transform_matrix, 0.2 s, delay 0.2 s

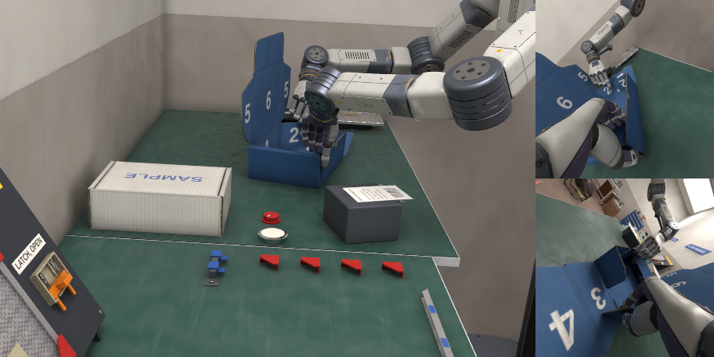R 561 -221 48, 30 24 -92, -15 97 20, 0, tips 7 44 121, 17 53 125, 6 45 63, -10 43 56, -22 42 51. L 514 70 75, 1 -16 -99, 0 99 -16, 52, tips 15 -13 124, 21 -81 126, 3 -80 125, -13 -81 122, -27 -83 109. Camera 615 1524 520, 2 -94 -33, -100 -3 5
right matrix: -0.942 -0.146 0.301 0.561 -0.074 0.968 0.241 -0.221 -0.326 0.205 -0.923 0.048; gripper: 0.000; thumb: 0.007 0.044 0.121; index: 0.017 0.053 0.125; middle: 0.006 0.045 0.063; ring: -0.010 0.043 0.056; little: -0.022 0.042 0.051
left matrix: -1.000 0.000 0.006 0.514 -0.001 0.988 -0.156 0.070 -0.006 -0.156 -0.988 0.075; gripper: 0.052; thumb: 0.015 -0.013 0.124; index: 0.021 -0.081 0.126; middle: 0.003 -0.080 0.125; ring: -0.013 -0.081 0.122; little: -0.027 -0.083 0.109

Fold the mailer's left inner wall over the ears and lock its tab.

right matrix: -0.942 -0.148 0.300 0.561 -0.077 0.969 0.236 -0.222 -0.325 0.200 -0.924 0.044; thumb: 0.017 0.071 0.106; index: 0.023 0.024 0.110; ring: -0.010 0.044 0.055; little: -0.021 0.041 0.052
left matrix: -1.000 -0.002 -0.002 0.515 -0.001 0.989 -0.150 0.073 0.002 -0.150 -0.989 0.071; gripper: 0.063; thumb: 0.015 -0.006 0.124; index: 0.022 -0.089 0.125; middle: 0.004 -0.082 0.125; ring: -0.013 -0.088 0.122; little: -0.027 -0.090 0.108
